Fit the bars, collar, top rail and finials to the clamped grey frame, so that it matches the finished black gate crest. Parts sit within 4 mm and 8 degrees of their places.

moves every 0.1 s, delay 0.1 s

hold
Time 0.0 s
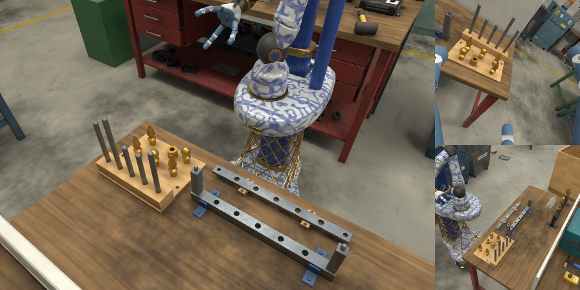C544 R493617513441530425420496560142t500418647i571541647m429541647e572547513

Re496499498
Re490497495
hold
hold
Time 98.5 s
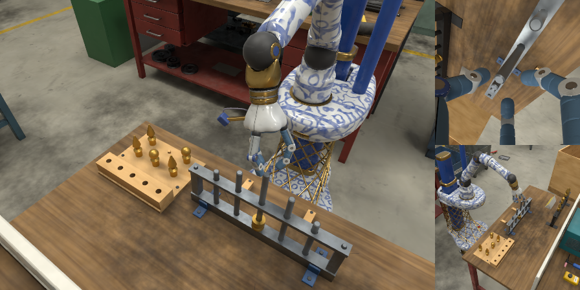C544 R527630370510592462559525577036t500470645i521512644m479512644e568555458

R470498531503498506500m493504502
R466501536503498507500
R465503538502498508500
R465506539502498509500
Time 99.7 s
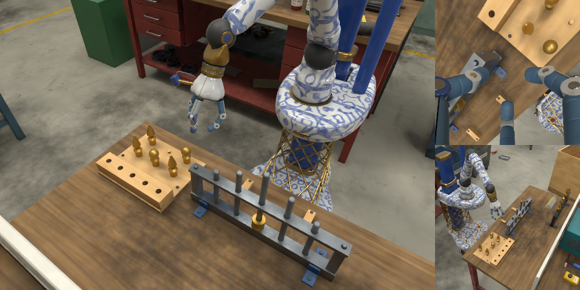C544 R485643418473593473539536585049t500467647i528516647m472516646e565550472

R478530536505497514500
R478531535504497514500
R477531535504498514500
R475529536504498514500
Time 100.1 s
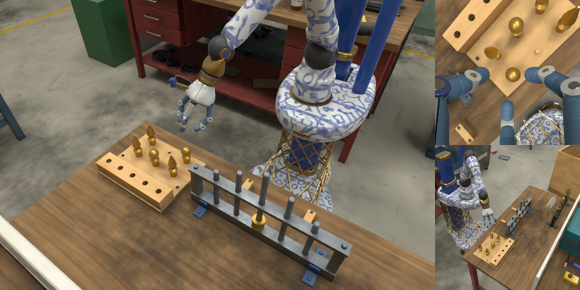C544 R474656435456587477527537589049t500467647i528516647m472516646e561551475

R473527535504497513500
R471525534504498512500
R469522532503498511500
R469519527503498511500
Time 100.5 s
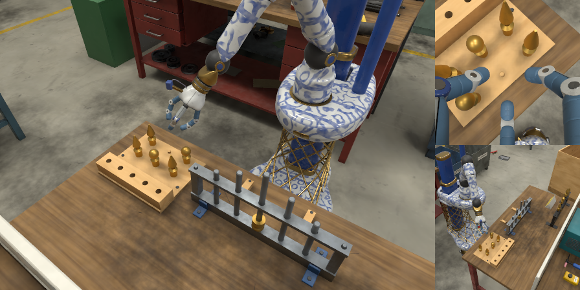C544 R461668450441578481517536592049t500467647i528516647m472516646e549555479

R473516516502498508500
R480513505501499505500
R489507500
R497502500500500501500
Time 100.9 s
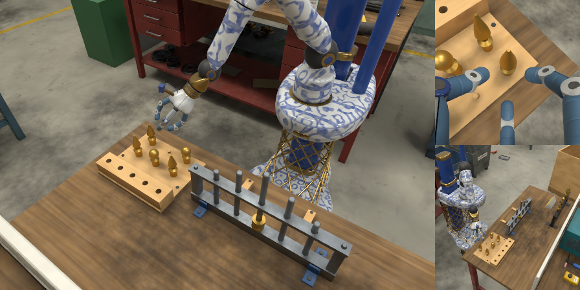C544 R450674456434572482512535593049t500467647i528516647m472516646e537561483

Re501500496
hold
hold
R492504498
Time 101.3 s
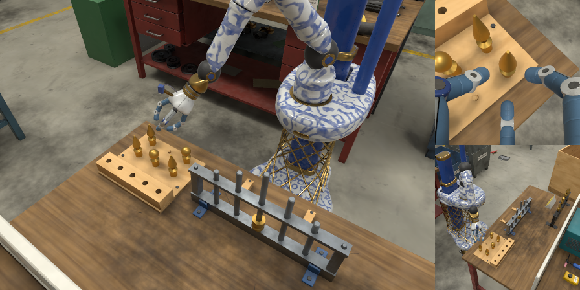C544 R450674456433572481511535593049t500467647i528516647m472516646e537562482

R484509496
R483511495
R486510496
R488509496
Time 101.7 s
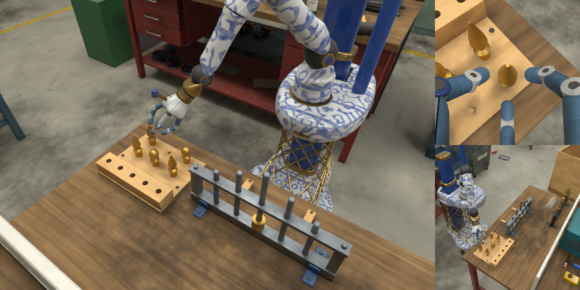C544 R444678455433572481512535593049t500467647i528516647m472516646e533566481

R488508497
R493504498
hold
R500499500
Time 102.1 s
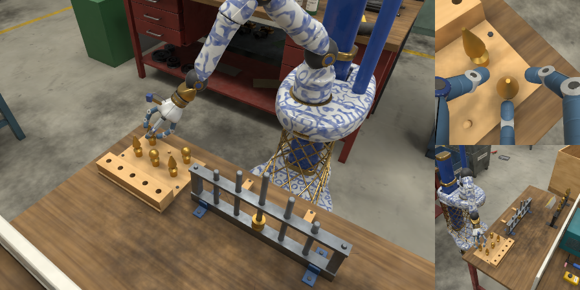C544 R440681453433572481512535593049t500467647i528516647m472516646e529570480

hold
Rt500503500i497498500m502499500
Rt500505500i495497500m504498500
Rt500505500m504498500
Rt500505500i495497500m504498500
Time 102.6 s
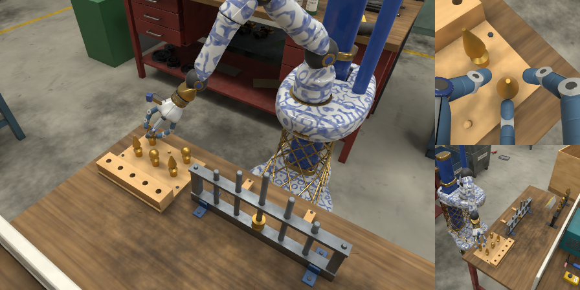C544 R440680453433572481511535593042t500471647i524514647m474515646e529570480

Rt500505500i495497500m504498500
Rt500505500i495497500m504498500
R500500500t500505500i495497500m504498500
Rt500505500i495497500m504498500
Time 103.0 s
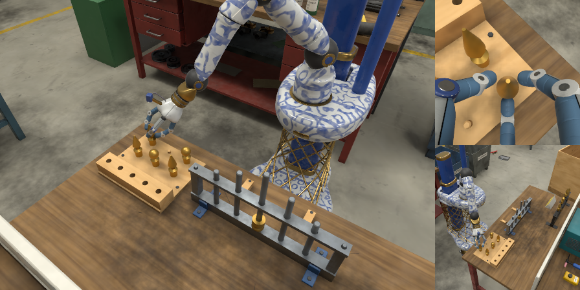C544 R440680453433572481511535593030t500477647i519511647m479512646e529570480

Rt500505500i495497500m504498500
Rt500505500i499499499m504497500
Rt500504498i494497497m504497498
Rt500510495i485491492m513493493
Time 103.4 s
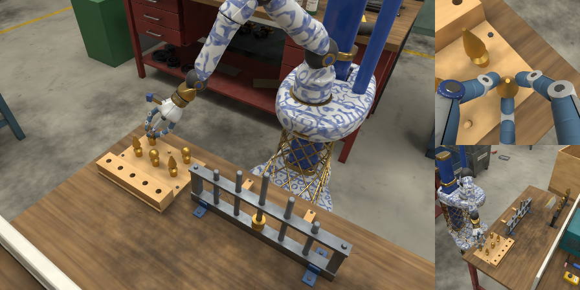C544 R440680453433572481511535593024t500481647i517510647m481511647e529570480

Rt500513493i481489489m516491490
Ri482490490m516491492
hold
hold
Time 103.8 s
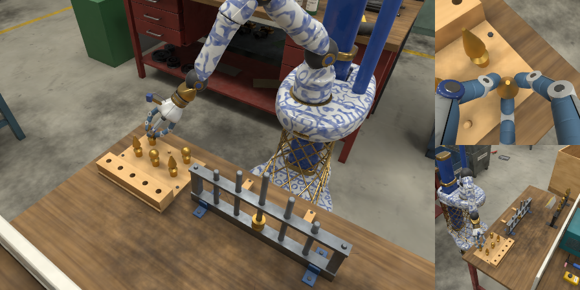C544 R440681453433572481511535593021t500482646i515509647m482510646e529570480

R502489499
R504478496
R512475489500498500500i483489490m517491491
R520476481500496500500
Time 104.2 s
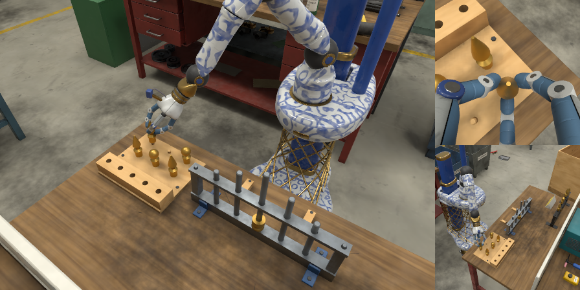C544 R441675452433572481511535593021t500483646i515509647m482510646e532567480

R527477476500493500500t500514493i480488488m520490489
R533478473500492500500t500516492i478487486m522489487
R536479473501491499500i477486485m523488486
R538480473501490499500
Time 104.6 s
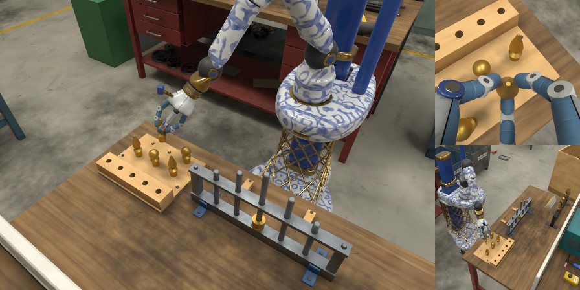C544 R454665441435572474501534594021t500483646i515509646m482510646e542559479

R540481473500490500500
R541482474500490500500
R541484475500489499500
R541485476500489499500
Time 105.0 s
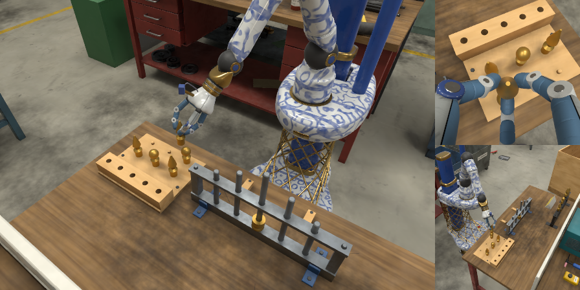C544 R472657429440572465487534593021t500483646i515509646m482510646e555552479

R542486476500488499500
R543487475500488500500
R542487475500488500500
R543488474500488499500
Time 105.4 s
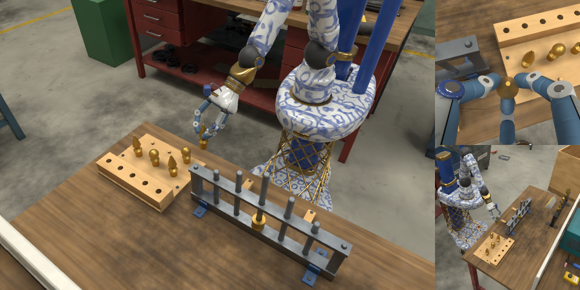C544 R491651418447572456471534590021t500483646i515509646m482510646e566547483

R542489474500488499500
R542489472500488499500
R541490471500488499500
R540491470500488500500
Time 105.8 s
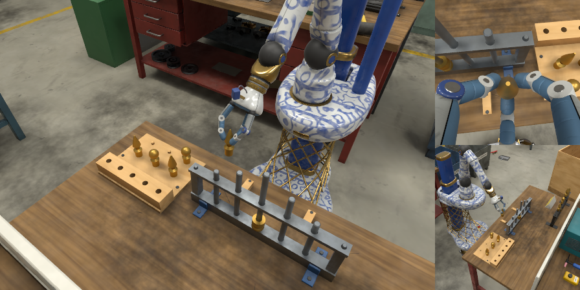C544 R510646406457573447456534583021t500483646i515509646m482510646e575545486

R539491468500488500500
R539490465500489499500
R537490464500489499500
R536491462500489500500
